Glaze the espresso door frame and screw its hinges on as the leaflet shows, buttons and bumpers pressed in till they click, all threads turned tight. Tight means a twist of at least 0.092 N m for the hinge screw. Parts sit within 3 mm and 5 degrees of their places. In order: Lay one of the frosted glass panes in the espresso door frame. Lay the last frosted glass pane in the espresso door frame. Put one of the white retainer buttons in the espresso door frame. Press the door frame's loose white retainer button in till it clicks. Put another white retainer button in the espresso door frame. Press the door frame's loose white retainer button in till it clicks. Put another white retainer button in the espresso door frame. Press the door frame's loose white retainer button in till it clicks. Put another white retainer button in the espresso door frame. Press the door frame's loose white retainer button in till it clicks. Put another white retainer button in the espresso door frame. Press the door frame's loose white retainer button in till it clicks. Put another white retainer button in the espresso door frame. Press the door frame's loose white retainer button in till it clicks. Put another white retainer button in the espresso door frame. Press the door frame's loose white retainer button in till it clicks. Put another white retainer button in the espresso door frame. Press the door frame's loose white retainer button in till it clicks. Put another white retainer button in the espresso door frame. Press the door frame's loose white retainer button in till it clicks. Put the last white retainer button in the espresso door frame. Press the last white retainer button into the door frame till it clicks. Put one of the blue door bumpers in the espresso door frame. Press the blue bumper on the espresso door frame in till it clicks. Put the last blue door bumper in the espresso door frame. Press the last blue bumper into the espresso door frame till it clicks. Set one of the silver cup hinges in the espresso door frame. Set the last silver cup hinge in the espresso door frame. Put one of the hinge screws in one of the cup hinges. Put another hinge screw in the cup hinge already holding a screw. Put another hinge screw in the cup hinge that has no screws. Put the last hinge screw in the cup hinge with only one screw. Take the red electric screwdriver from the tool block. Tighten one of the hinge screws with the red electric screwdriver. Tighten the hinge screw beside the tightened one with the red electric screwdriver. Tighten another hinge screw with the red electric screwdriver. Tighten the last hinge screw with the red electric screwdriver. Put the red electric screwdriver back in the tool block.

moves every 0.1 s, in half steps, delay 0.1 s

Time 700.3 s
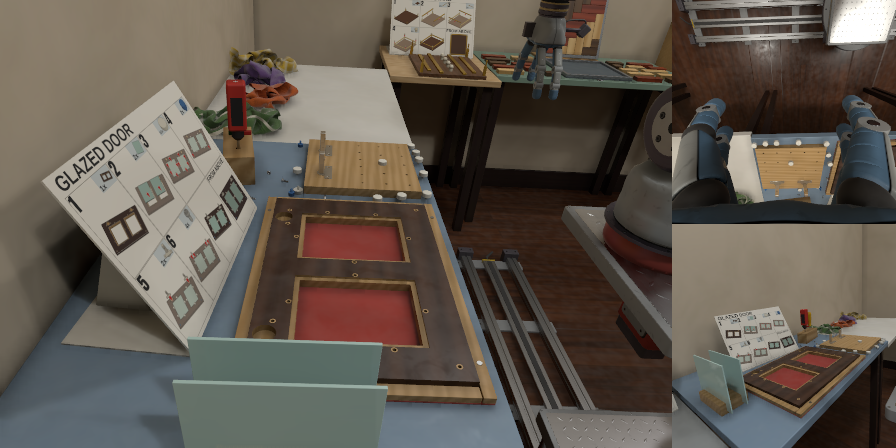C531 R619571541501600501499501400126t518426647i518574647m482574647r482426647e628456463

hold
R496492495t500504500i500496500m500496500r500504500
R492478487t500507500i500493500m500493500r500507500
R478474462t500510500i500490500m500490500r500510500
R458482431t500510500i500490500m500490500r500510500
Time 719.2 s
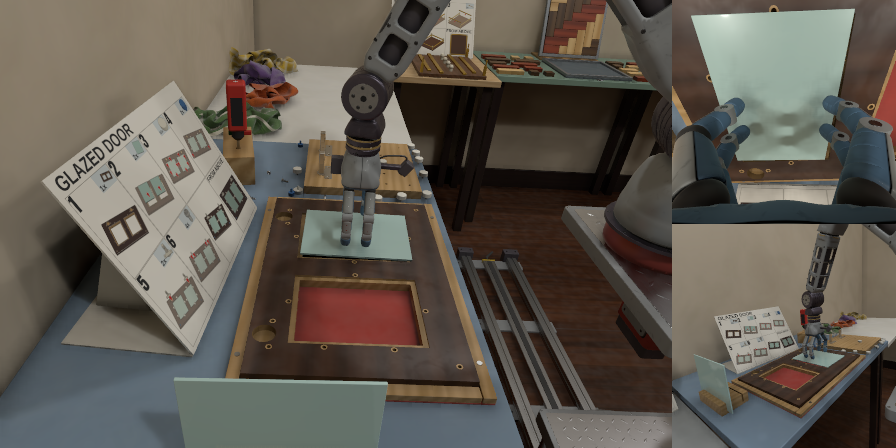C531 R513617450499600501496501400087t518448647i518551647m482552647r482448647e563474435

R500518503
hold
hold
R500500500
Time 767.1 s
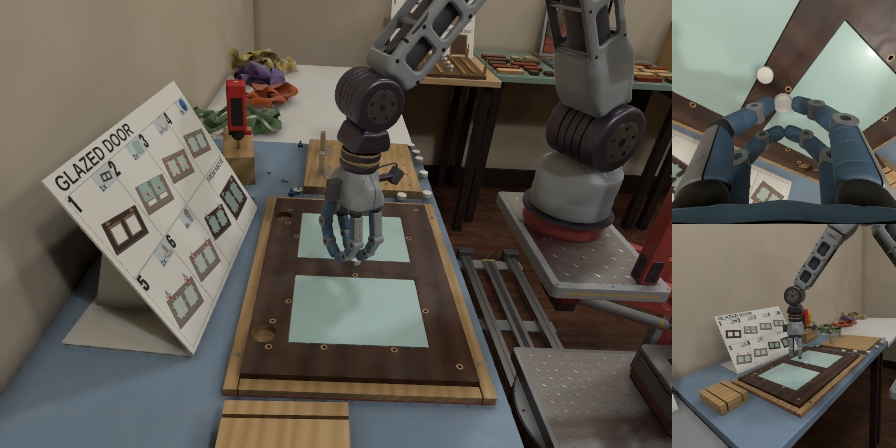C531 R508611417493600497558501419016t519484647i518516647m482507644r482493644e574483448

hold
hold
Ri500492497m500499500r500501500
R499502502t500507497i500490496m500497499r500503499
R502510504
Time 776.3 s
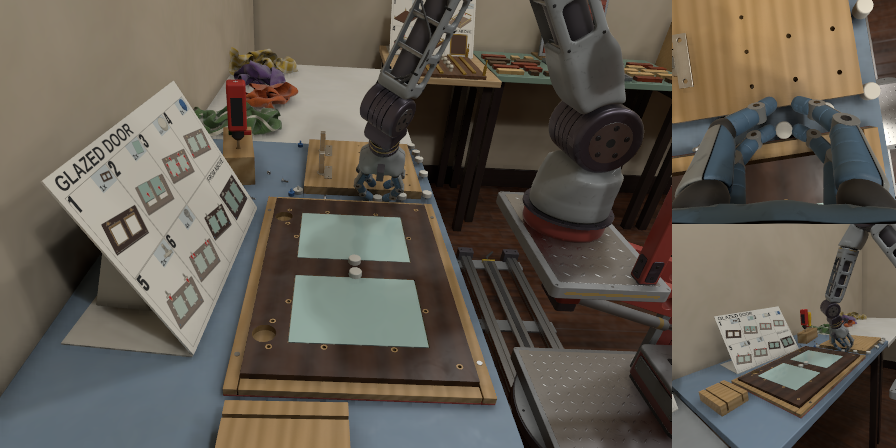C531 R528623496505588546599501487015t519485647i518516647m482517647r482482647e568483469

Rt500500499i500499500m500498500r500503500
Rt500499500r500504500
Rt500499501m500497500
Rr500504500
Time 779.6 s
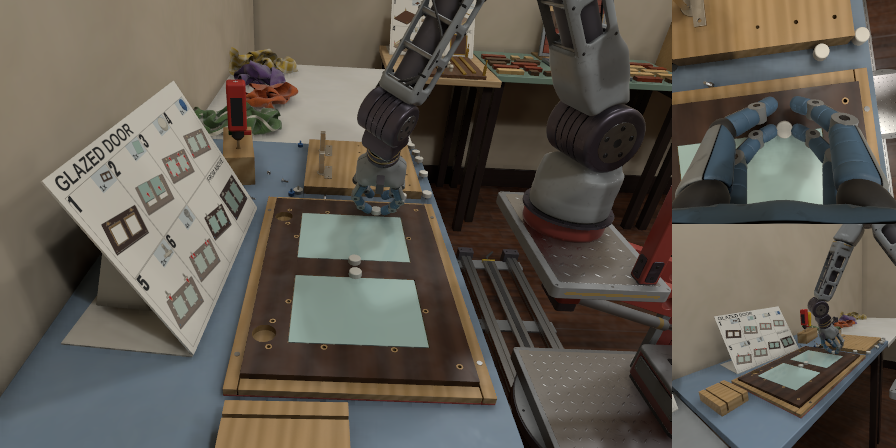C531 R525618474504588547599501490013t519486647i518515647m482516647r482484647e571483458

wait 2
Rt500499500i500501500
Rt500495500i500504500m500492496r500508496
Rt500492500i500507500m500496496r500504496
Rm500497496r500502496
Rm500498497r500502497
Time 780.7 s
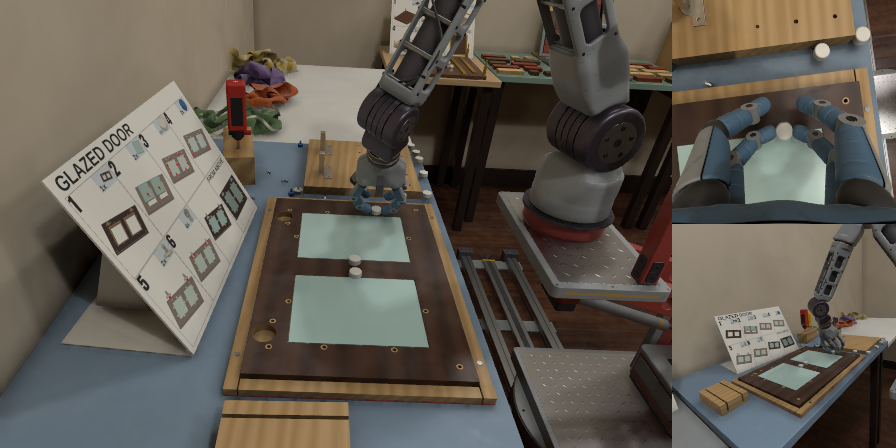C531 R525619474504588547599501490028t519478647i518522647m482517644r482483644e571483457

Rm500502502r500498501
Rm500503502r500497502
Rm500503502r500497502
hold
hold
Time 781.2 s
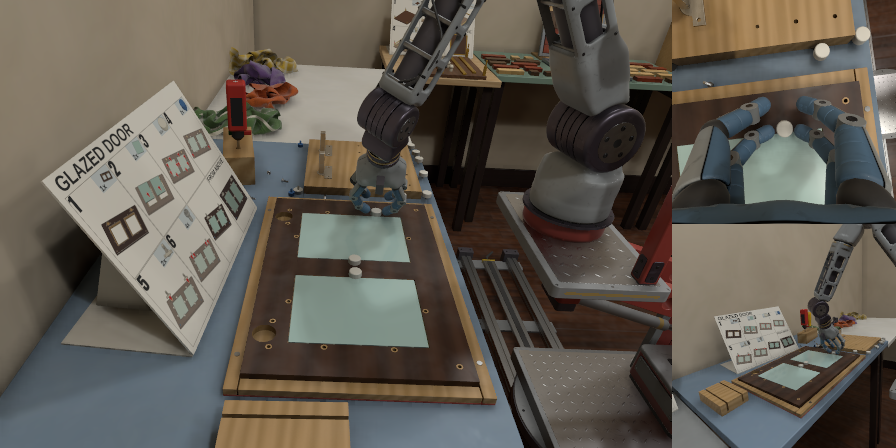C531 R525619474504588547599501490028t519478647i518522647m482521646r482479646e571483457

R500492500m500501500
R498484499
R496482499
R489486502
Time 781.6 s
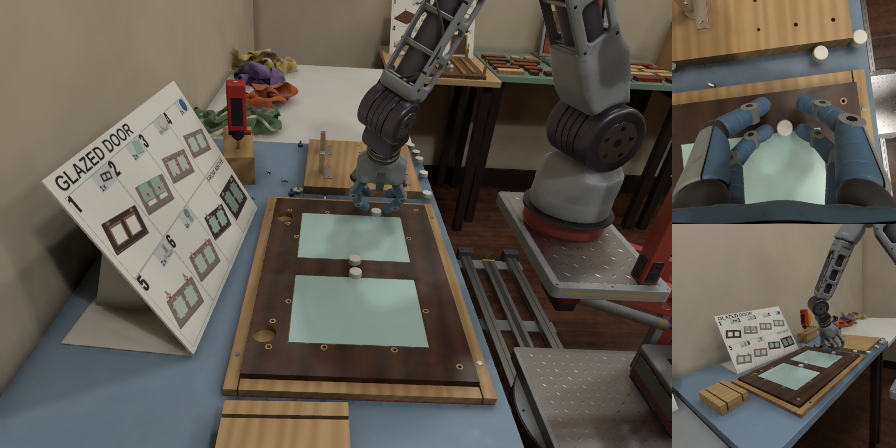C531 R525616474504588547599501490028t519478647i518522647m482522647r482478647e572482458

R479492505
R472500505
R476508503
R487512501
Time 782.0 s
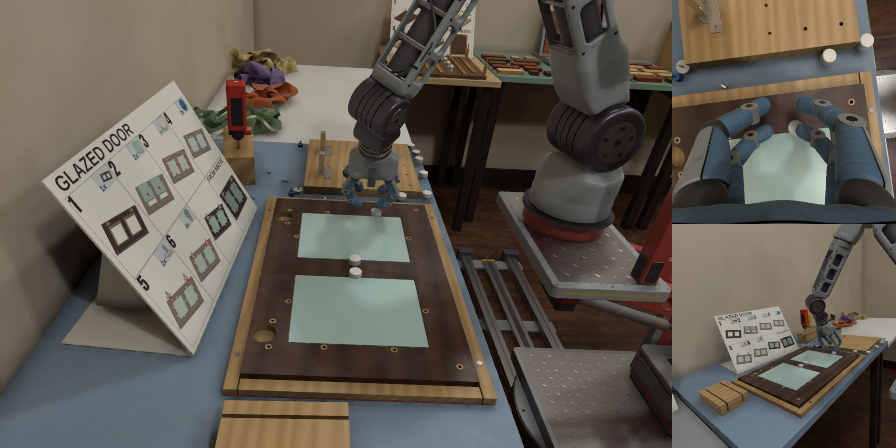C531 R521615475504588547599501490028t519478647i518522647m482522647r482478647e571482458

R497516500
R500518500
hold
R497514500
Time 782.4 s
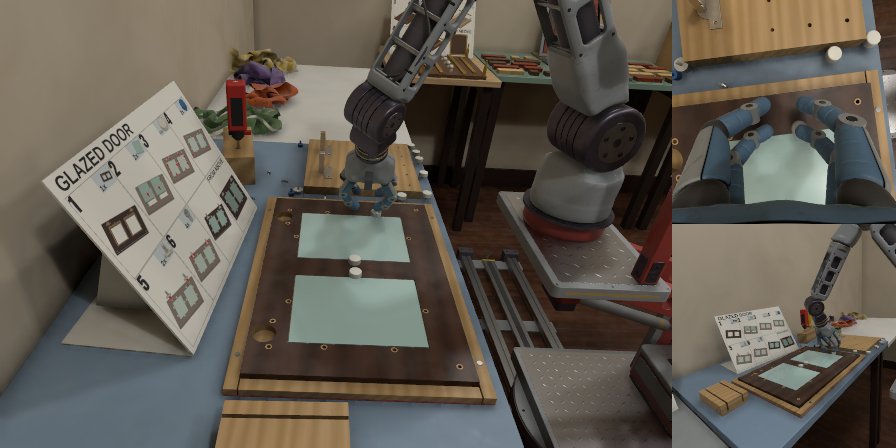C531 R520617475505588547599500490028t519478647i518522647m482521645r482478647e569484458

Rm500502503
hold
R497510500
R499496502m500502504
R506482509500502503500t500499500i500502500m500503504r500498500
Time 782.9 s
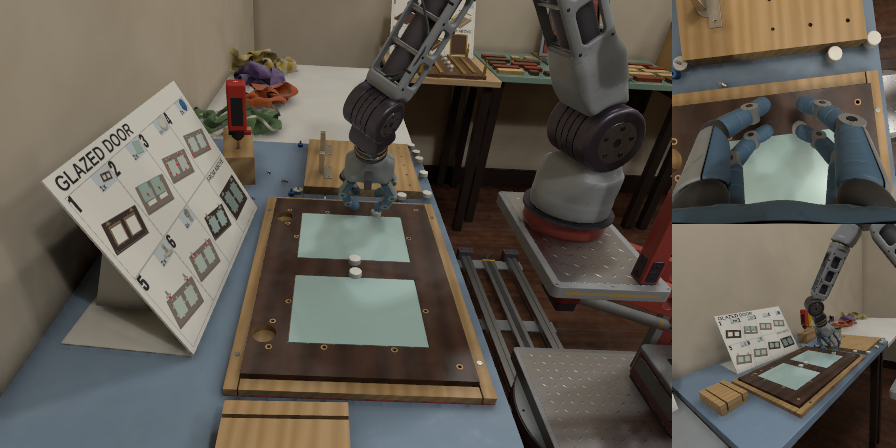C531 R520617475505589546600499490028t519478647i518522647m482522645r482478647e569484458

R530478537m500503503
R553480563500502503500t500499500m500500499
R569488579
R572492581500502500500m500499498
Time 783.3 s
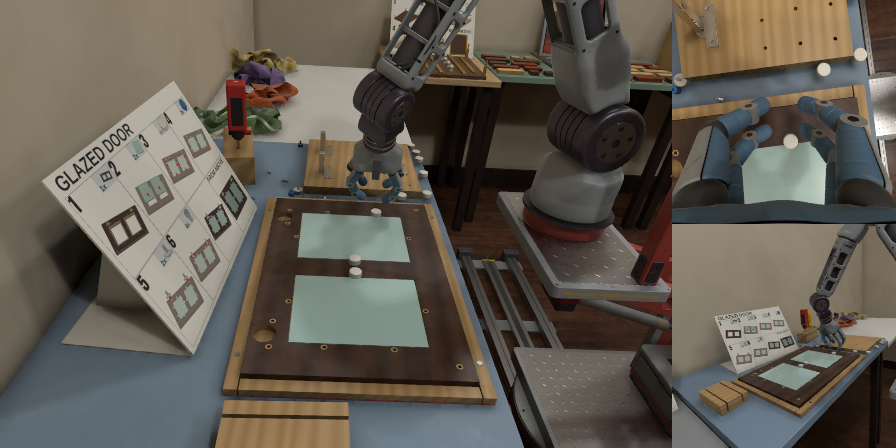C531 R525614482504589546599501489031t519477647i518523647m482525649r482477647e575480462

R567498578500504500500
R560504567
R540514543
R521518522
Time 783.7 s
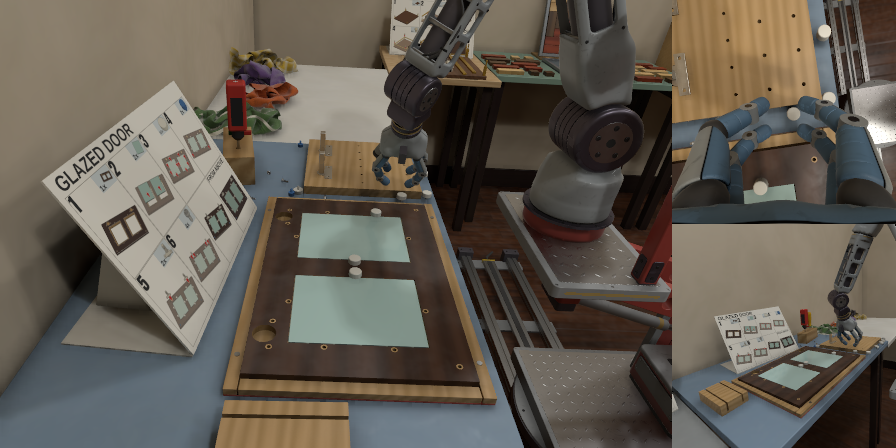C531 R539613497505589546599501487031t519477647i518524647m482523647r482477647e584476470

R505514506
hold
hold
hold
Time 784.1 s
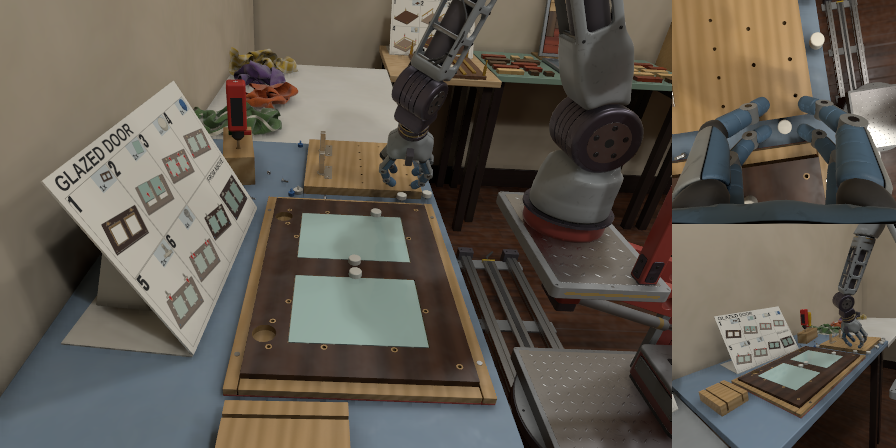C531 R542616500505589546599501487031t519477647i518524647m482523647r482477647e582476471

R499516502
R500532503
R502538501
R503530500
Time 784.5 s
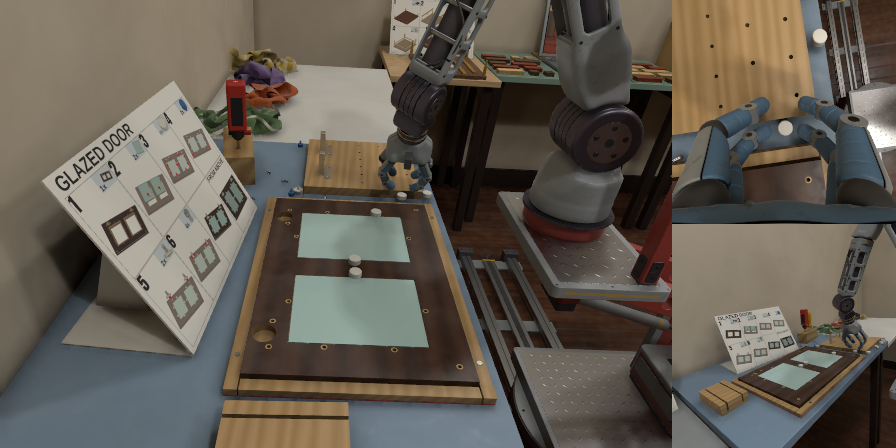C531 R542619500505589546599501487031t519477647i518524647m482523647r482477647e579478471

R500518500
hold
R500502500
Rt500502500i500498500m500498500r500502500
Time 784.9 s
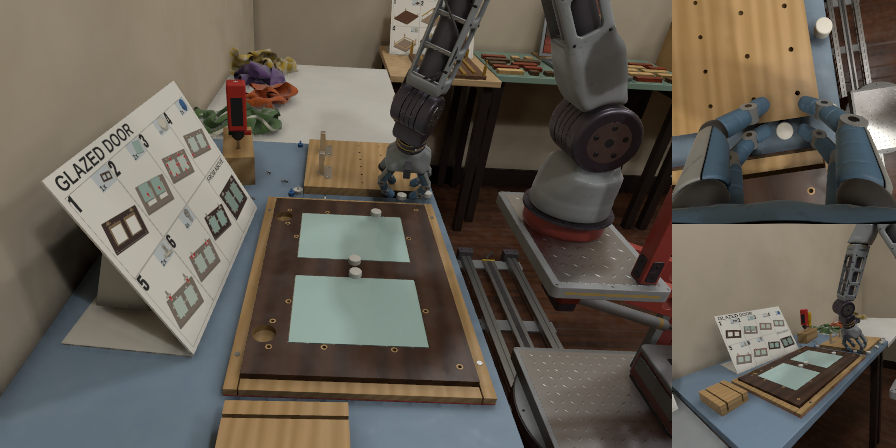C531 R542623500505589546599501487031t519477647i518524647m482523647r482477647e574480471

Rt500505500i500495500m500494500r500505500
Ri500495500r500505500
Rt500505500i500495500m500494500r500505500
Rt500505500i500495500m500495500r500505500
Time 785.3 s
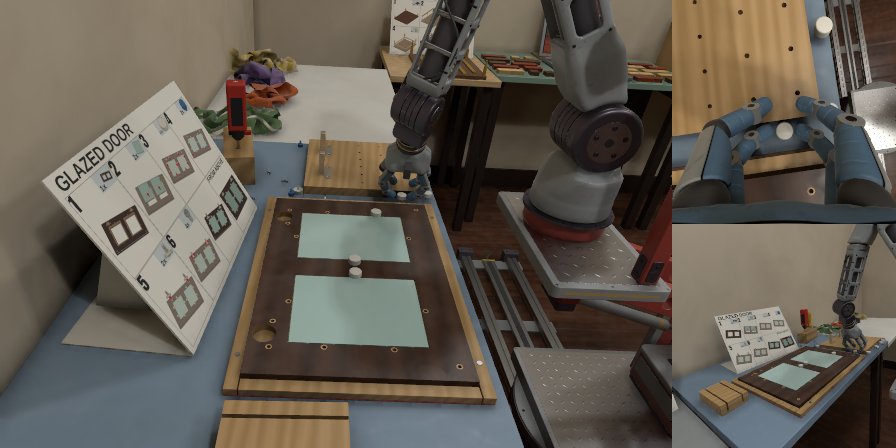C531 R542623500505589546599501487024t519481647i518520647m482519647r482480647e574480471

Rt500503499i500495498m500495498r500504498
Rt500505498i500491497m500491497r500509497
Rt500507497i500488495m500487494r500513495
Rm500487495
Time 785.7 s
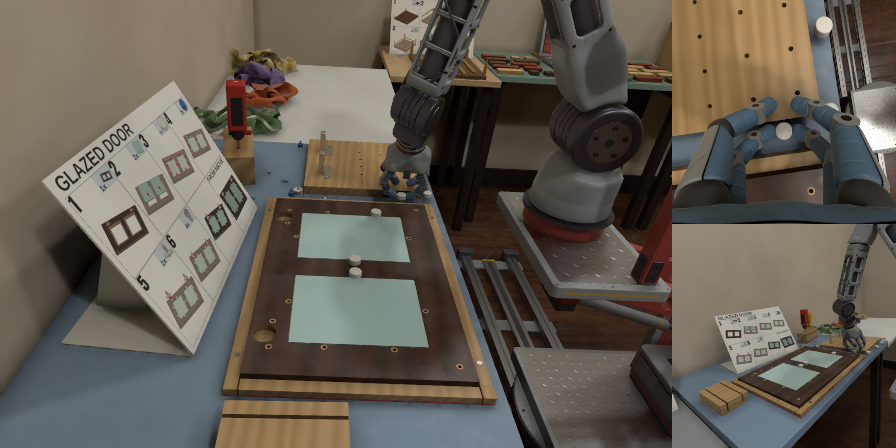C531 R542623500505589546599501487013t519486646i518514645m482516646r482483646e574480471

hold
Ri500498499
hold
hold
R498484499i500500501
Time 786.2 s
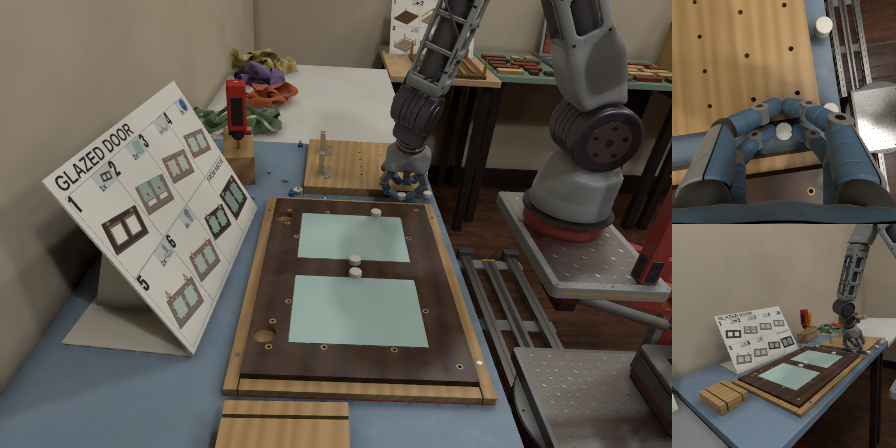C531 R542623500505589546599501487000t519491644i518505642m482515646r482483646e574480471

R492470494i500500501
R467462477i500499500
R441464458i500500499m500488496
R425468447501500498500t500494503i500509504m500499501r500502501
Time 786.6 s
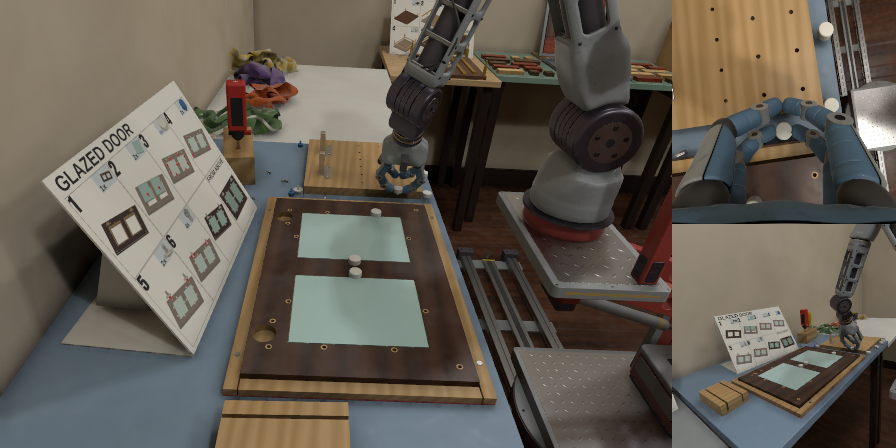C531 R538617497505589546599501487000t519491644i518506643m482515646r482483646e578478471

R419474442i500509504r500503501
R415480440500498500500
R415482440m500497499r500504499
R414484441m500496499r500504499
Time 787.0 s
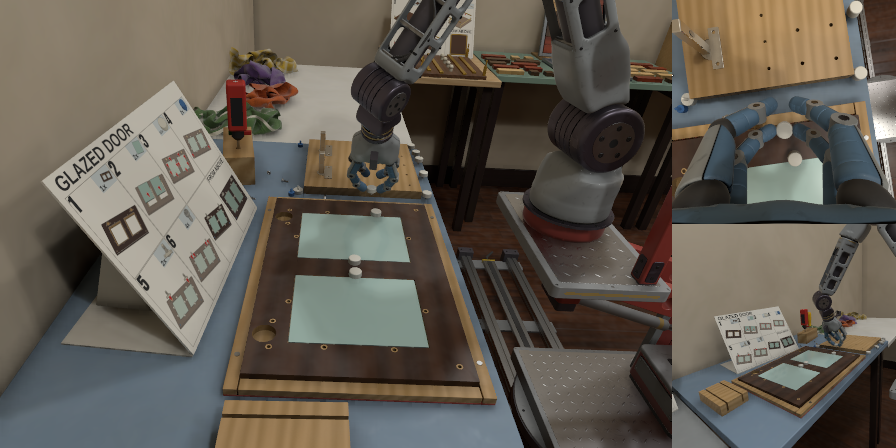C531 R521612485505588546599501488012t519486647i518514646m482517648r482483648e574480465

R414488441500498500500r500505498
R422496444m500495498
R433504450r500505498
R456514469m500494498r500505498
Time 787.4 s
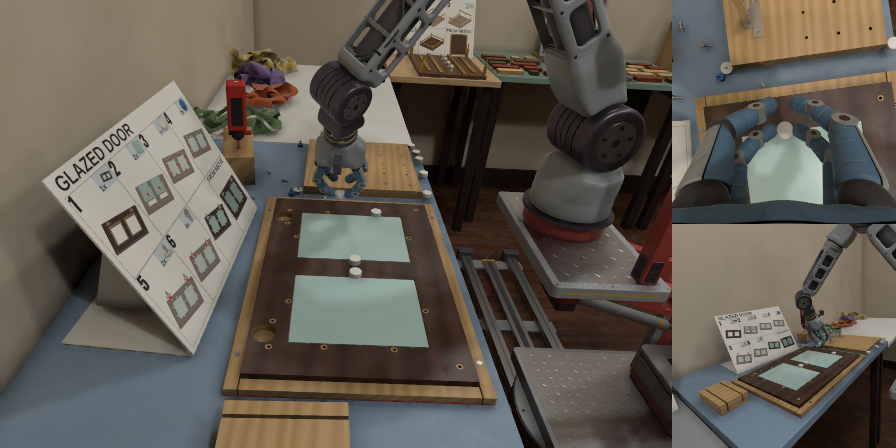C531 R504610474505588547599501489013t519485647i518514646m482517647r482484647e566486459

R479520485m500494498r500506498
R494516498
Rm500493498
Rr500507498
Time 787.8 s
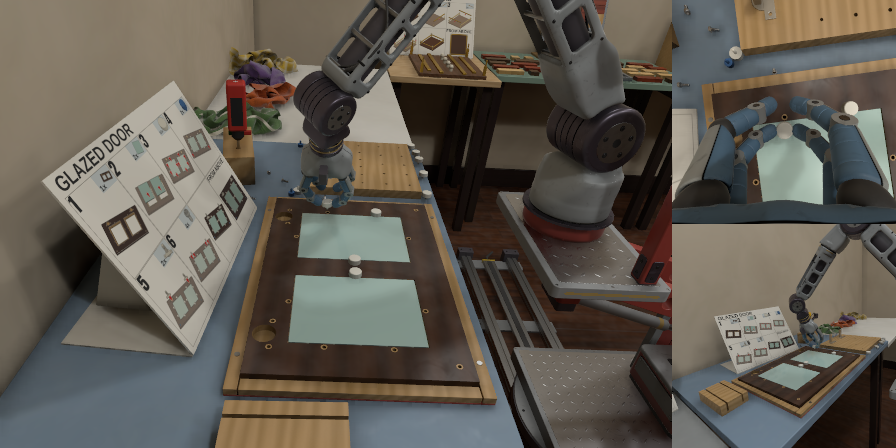C531 R500613471505588546599501489013t519485647i518514646m482517647r482484647e561490457

Rm500492497
R500500503r500507497
R502506511m500492497r500508497
R502512521m500492497
R503516520m500491497
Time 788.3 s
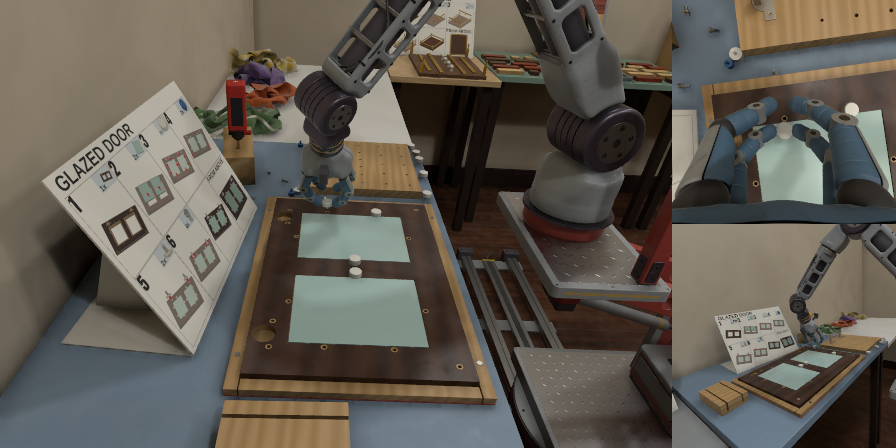C531 R500613471504588546599501489013t519485647i518514646m482516647r482484647e561490457

R503518512r500509497
R501516506
R500512503m500490497
R500506500r500510497
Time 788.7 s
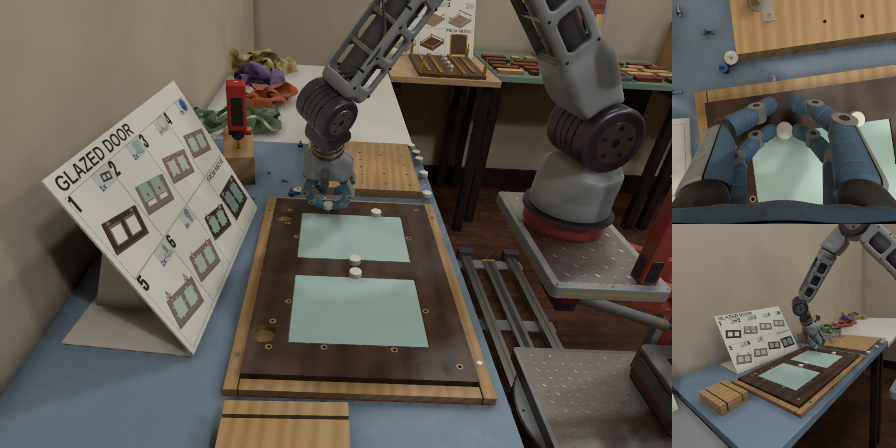C531 R501617474504589546599501489013t519485647i518514646m482516647r482484647e559491458

R500506500
R500506500
R500506500m500489496r500511496
hold
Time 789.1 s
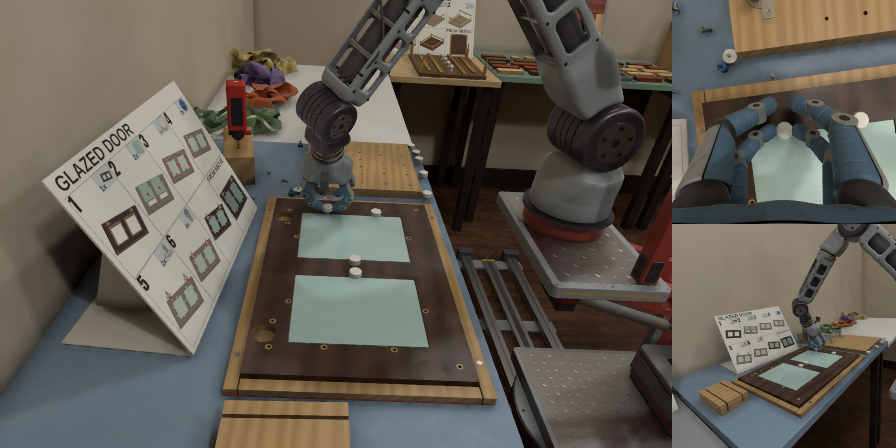C531 R500618475504588546599501489013t519485647i518514646m482516647r482484647e558491458

hold
hold
Rt500496500i500504500m500492496r500508496
Rt500493500i500507500m500497496r500503496
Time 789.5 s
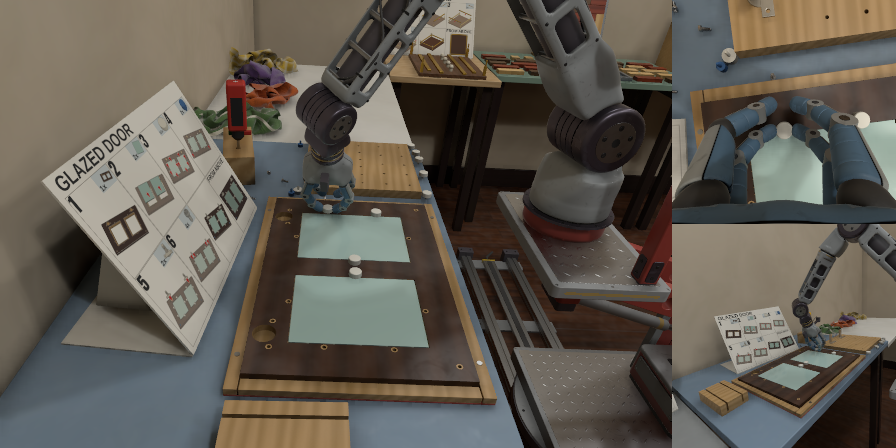C531 R500619475504588546599501489013t519485647i518514646m482516647r482484647e558492458

Ri500507500m500498497r500502497
Rm500499497r500501497
Rm500499499r500500499
Rm500500499r500500499
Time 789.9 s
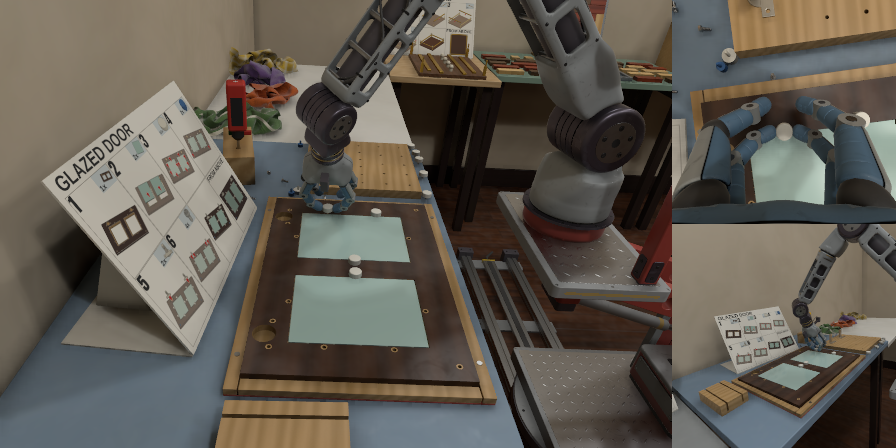C531 R500619475504588546599501489027t519478647i518521647m482517645r482483644e558492458

Rm500501500r500499500
Rm500502501r500499501
Rm500502501r500498501
Rm500503502r500497502
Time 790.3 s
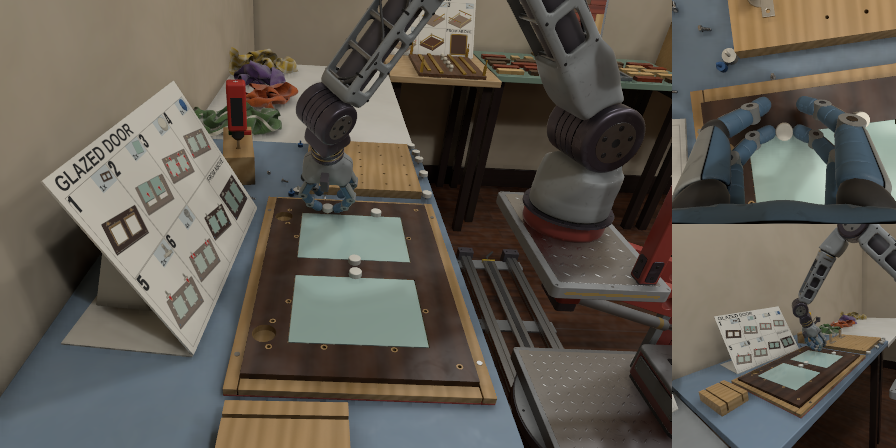C531 R500619475504588546599501489028t519478647i518522647m482519645r482481645e558492458

Rm500503501
Rr500498501
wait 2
R500492500
R500484500
R496480499
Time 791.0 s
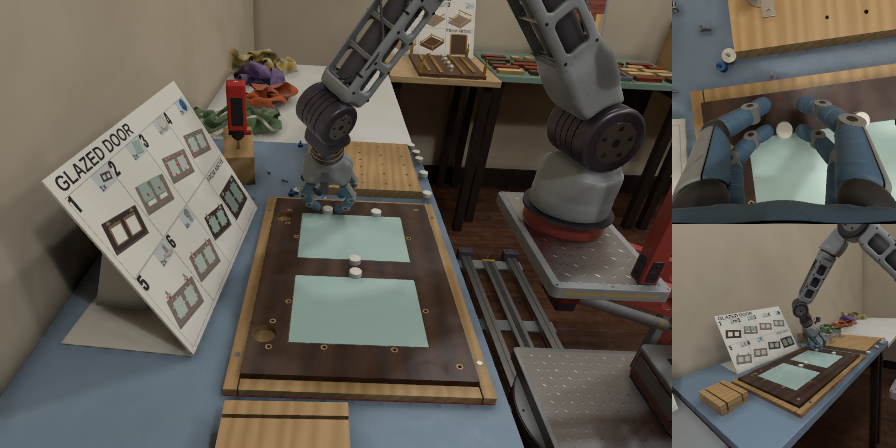C531 R500618474504588546599501489028t519478647i518522647m482522646r482479646e558491458

R490484500
R479492502
R470500503
R476508503
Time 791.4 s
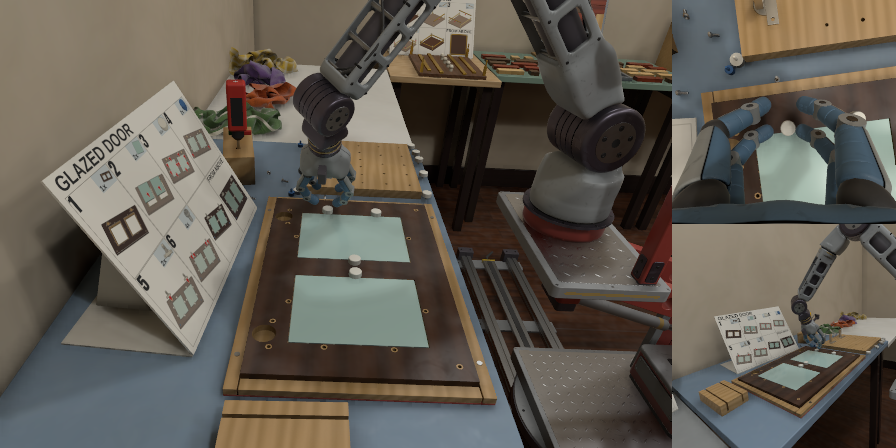C531 R498615475504589546599501489028t519478647i518522647m482522646r482479646e559491458

R487512501
R496516499
R500516500
R500516500m500500501
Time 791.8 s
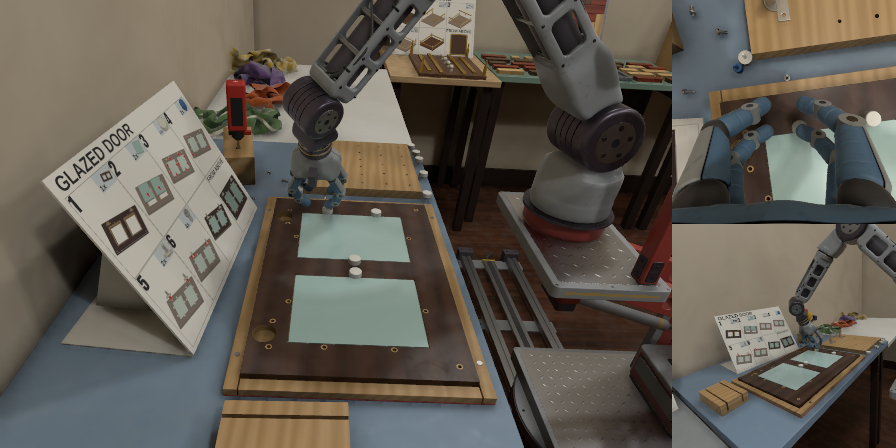C531 R495617475505588546599501489028t519478647i518522647m482522645r482479646e556493458

Rm500500502
hold
Rm500501503
R500510500
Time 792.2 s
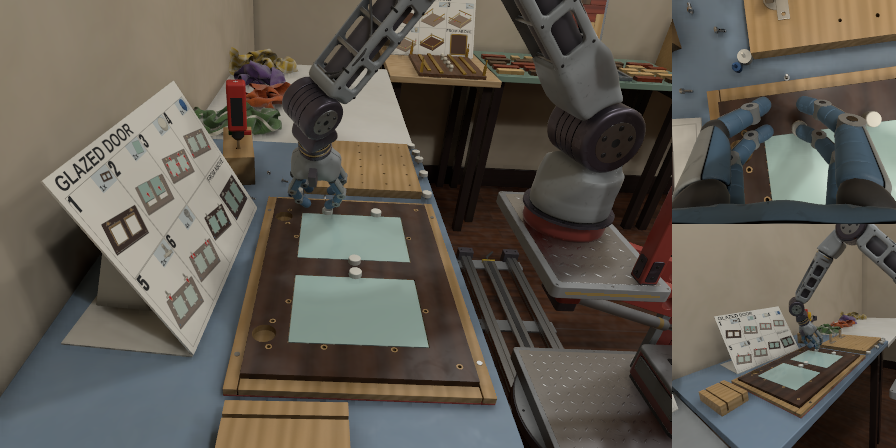C531 R495617475505589546599500489028t519478647i518522647m482522645r482479646e556493458

R500496500m500501504
R505482506500504503500t500498500i500502500m500503503r500498500
R529476525500516503500m500503502
R553476546499528502500m500501499
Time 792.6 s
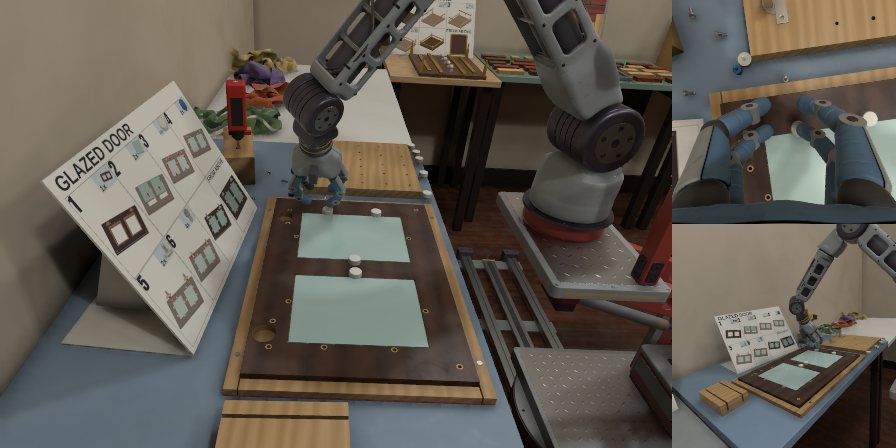C531 R496615476505589546599501487029t519477647i518523647m482523648r482478646e557492459

R567486558497536500500
R570490560496538502500
R572494561496536502500m500500499
R573494560496536502500
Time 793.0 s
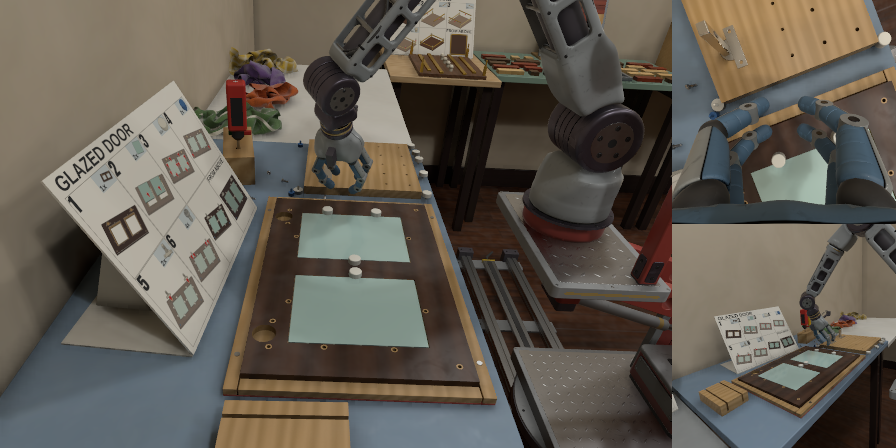C531 R510612487515590541593501463031t519476647i518524647m482524647r482477646e563487466

R570496560497538500500
R570496560497538500500
R570496560496536502500
R572496561496536502500
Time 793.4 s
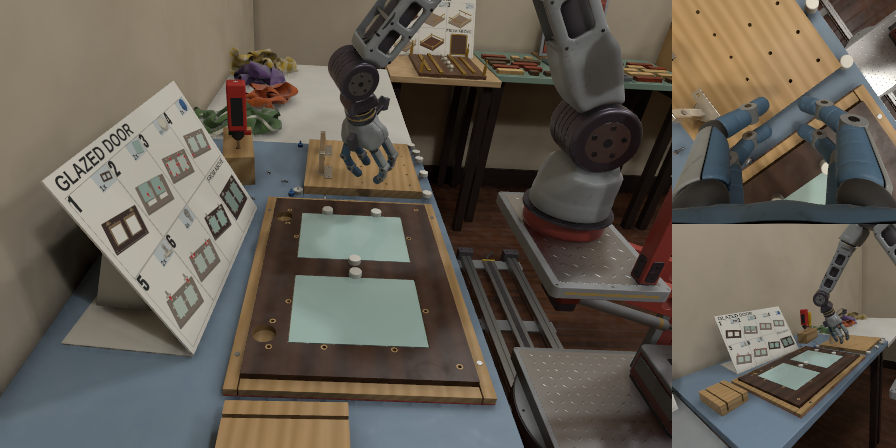C531 R525611499524591533580501440031t519476647i518524647m482524646r482477646e570482474

R572498561498536503500
R570500560498538503500
R571500558498538503500
R570502560499536502500
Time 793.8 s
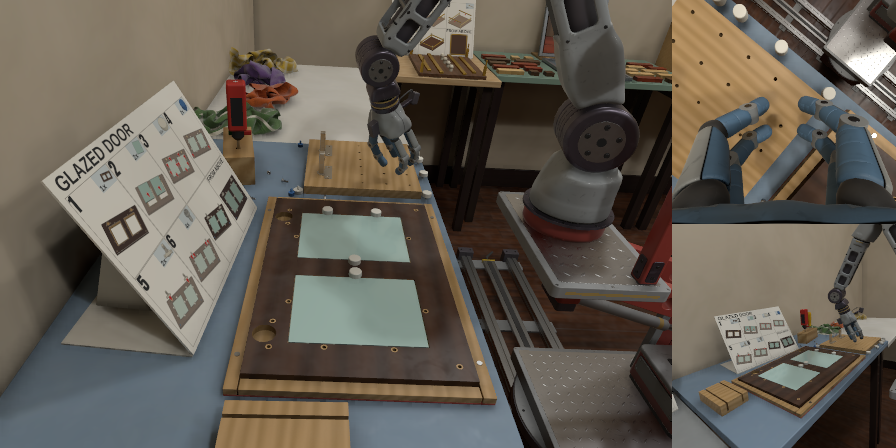C531 R540611511529593524561501421031t519476647i518524647m482524646r482477646e578479482

R573504560498536503500
R570506560498536503500
R567508558498536503500
R560514550499532502500
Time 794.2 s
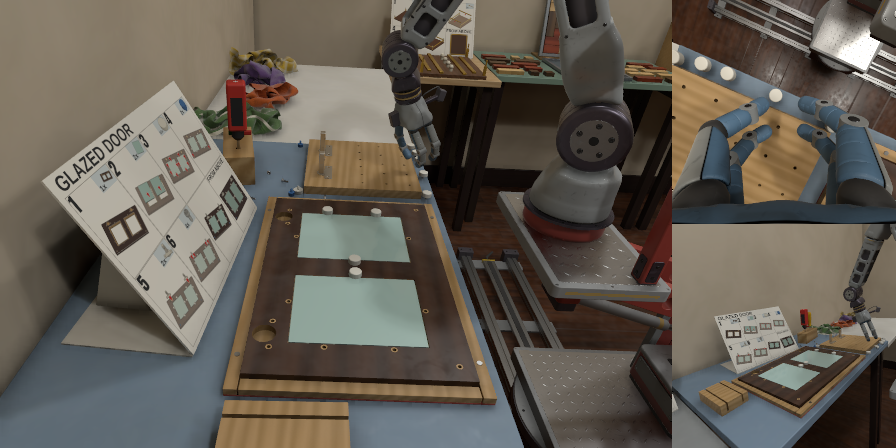C531 R555612524531594514539501408031t519476647i518524647m482524646r482477646e585477489

R542518535502522501500
R520522517502510501500
hold
R502506501
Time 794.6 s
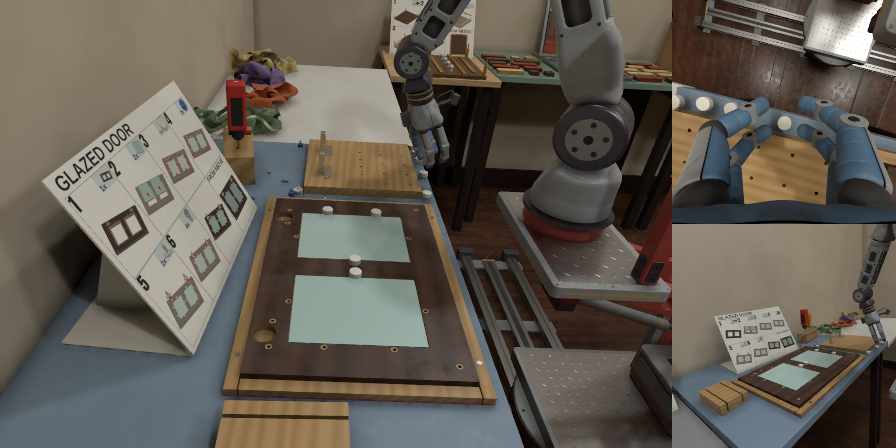C531 R563616530532594510526501404031t519476647i518524647m482524646r482477646e586477495

R500500500500500500500
hold
hold
R498516499
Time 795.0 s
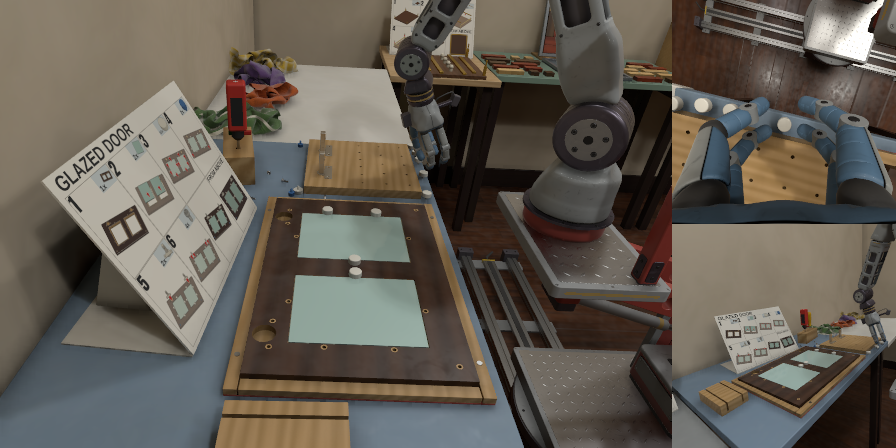C531 R563616530532594510526501403031t519476647i518524647m482524646r482477646e586478496

R500532500501502498500
R500540500
R500532500
R500520500
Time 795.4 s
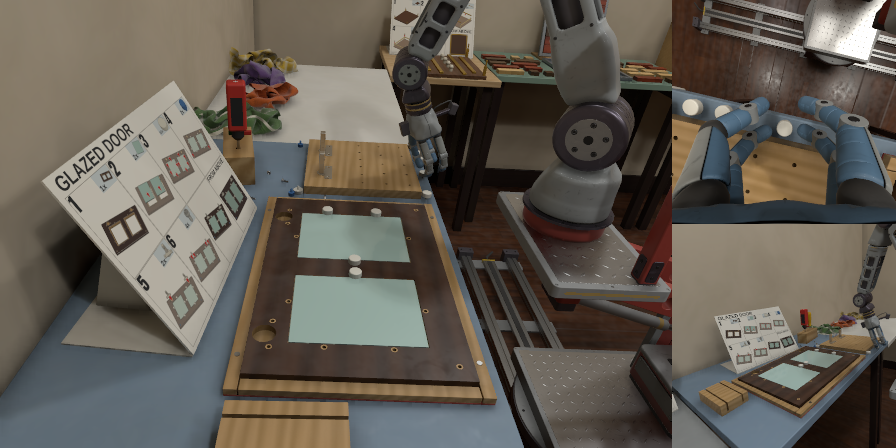C531 R563622530532594510525501403031t519476647i518524647m482524646r482477646e582480498

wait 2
Rt500502500i500498500m500499500r500501500
Rt500505500i500495500m500495500r500505500
Rt500505500
Rt500505500i500495500m500495500
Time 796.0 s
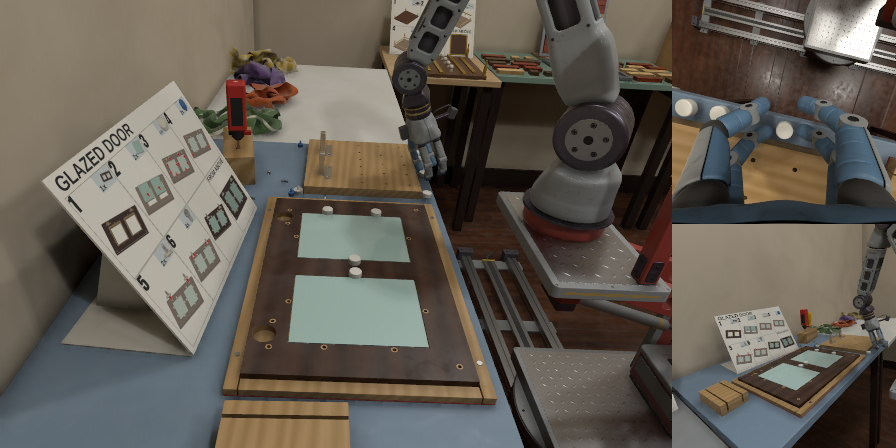C531 R563624530532594510525501403028t519478647i518522647m482523646r482478646e580481500

Rt500505500i500495500m500495500r500505500
Rt500502500i500498500m500498500r500502500
Rt500504498i500494498m500494498r500506498
Rt500506497i500490496m500490496r500510496
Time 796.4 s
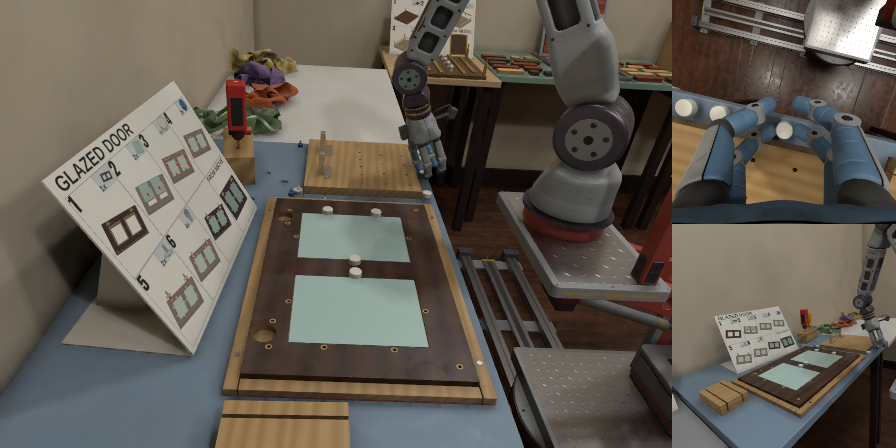C531 R563624530532594510525501403016t519484647i518517647m482518647r482483647e580481500

Rt500508497i500488495m500487495r500513495
hold
hold
Ri500498500
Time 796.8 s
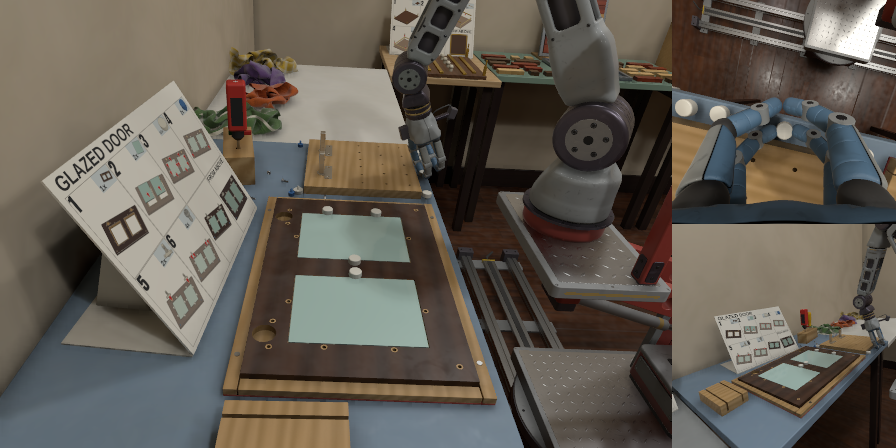C531 R563624530532594510525501403000t519491644i518506642m482516646r482484646e580481500

Ri500499500
R500498500
R500484500t500500499m500489496r500511496
R498470496t500494503i500509504m500498501r500501501
R493464473500498500500r500502501
R485466445498496499500m500497501
